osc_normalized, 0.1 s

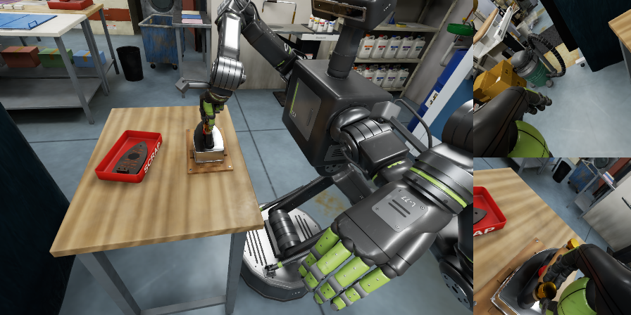R 396 -22 1011, 0 0 -100, 16 -99 0, 18, tips 15 30 124, 23 64 125, 5 62 124, -9 40 58, -21 41 52. L 270 480 1099, 1 0 -100, -97 -26 -1, 96, tips 15 12 123, 21 -106 124, 4 -106 125, -13 -107 122, -28 -104 102. Base. Camera 462 596 1406, -20 -73 -65, -98 20 6

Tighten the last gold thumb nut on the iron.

[0.001, -0.003, -0.004, -0.001, 0.000, -0.341, 0.95, 0.000, 0.000, 0.000, 0.000, 0.000, 0.000, 0.000, 0.000, 0.000, 0.000, 0.000, 0.000, 0.000, 0.000, 0.000, 0.002, 0.000, 0.000, 0.000, 0.000, 0.000, -1.00, 0.000, 0.000, 0.000, 0.000, 0.000, 0.000, 0.000, 0.000, 0.000, 0.000, 0.000, 0.000, 0.000, 0.000, 0.000, 0.000, 0.000, 0.000]
